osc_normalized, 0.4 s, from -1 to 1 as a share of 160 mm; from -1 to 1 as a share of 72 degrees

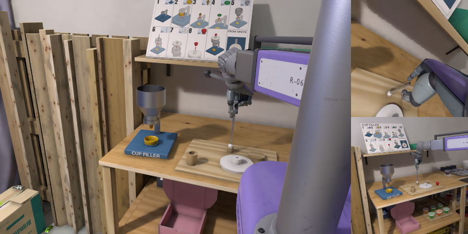R 666 199 976, 0 0 -100, 91 -42 0, 12, tips 15 26 122, 15 69 123, 6 37 87, -9 31 78, -18 32 70. Camera -269 268 1300, 92 15 -36, 17 -99 3

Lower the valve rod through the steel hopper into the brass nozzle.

[-0.013, -0.007, -0.097, 0.000, 0.000, 0.000, 0.90, 0.000, 0.042, -0.001, 0.000, -0.014, 0.000, 0.000, 0.000, 0.000, 0.000, 0.000, 0.000, 0.000, 0.000, 0.000]
